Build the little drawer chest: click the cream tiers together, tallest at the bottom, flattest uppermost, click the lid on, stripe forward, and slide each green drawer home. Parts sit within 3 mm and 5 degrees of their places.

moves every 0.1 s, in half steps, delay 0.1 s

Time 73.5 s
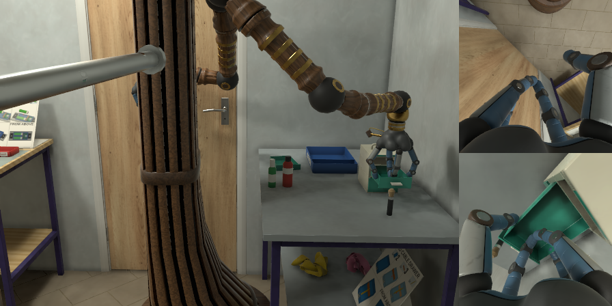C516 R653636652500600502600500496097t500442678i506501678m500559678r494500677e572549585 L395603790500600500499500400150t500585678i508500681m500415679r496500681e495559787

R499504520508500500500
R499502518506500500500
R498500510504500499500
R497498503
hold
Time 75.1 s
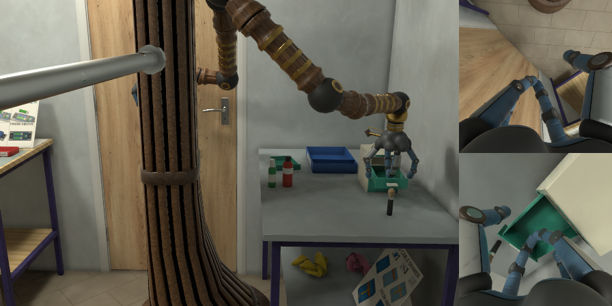C516 R653637657500600507600500496133t500423679i506501678m500576679r494500677e572549588 L395603790500600500499500400150t500585678i508500681m500415679r496500681e495559787

hold
hold
R499478498
R497456495e506490483
R497450479504500499500
R498456458510500500500
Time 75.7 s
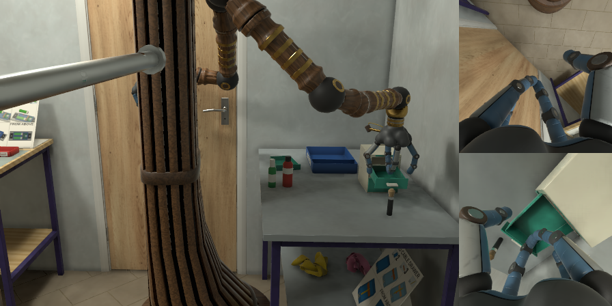C516 R653632657501600507600499496130t500425679i506501678m500575679r494500677e572549586 L395603790500600500499500400150t500585678i508500681m500415679r496500681e495559787

R498474434518500501500
R497490415525500500500
R494502408527500499500
R495508412527500499500e447522448
R496530435527500501500
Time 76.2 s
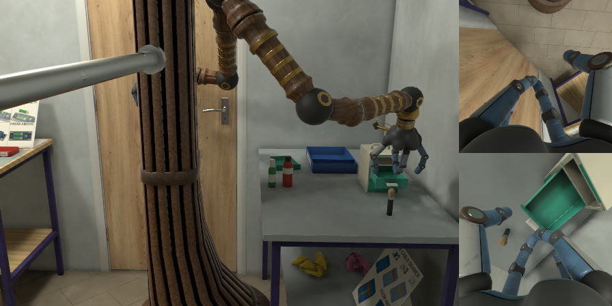C516 R652626637502596527600499496130t500425679i506501678m500575679r494500677e560555571 L395603790500600500499500400150t500585678i508500681m500415679r496500681e495559787

R498550458522500501500
R499558481516500500500
R500550494511500499500
R498542501
R497534505
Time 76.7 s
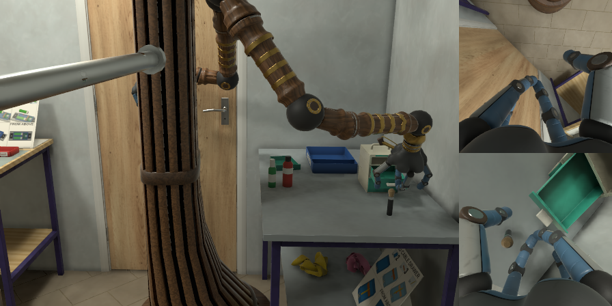C516 R652639630502591542600500497130t500425679i506501678m500575679r494500677e553559568 L395603790500600500499500400150t500585678i508500681m500415679r496500681e495559787

R498518518
R500502533
R501490546
R500484549e516494512
R499484551
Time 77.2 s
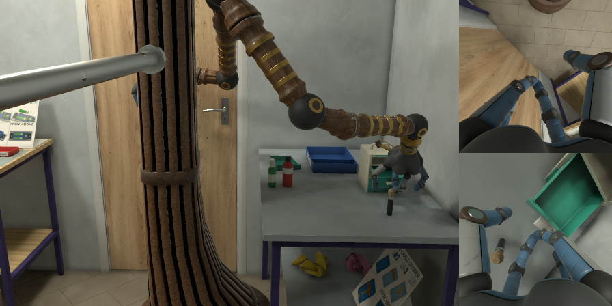C516 R652642639502591542600500496130t500425679i506501678m500575679r494500678e555559572 L395603790500600500499500400150t500585678i508500681m500415679r496500681e495559787

R501488552
R499492553
R499494551
R500496548
R501496546
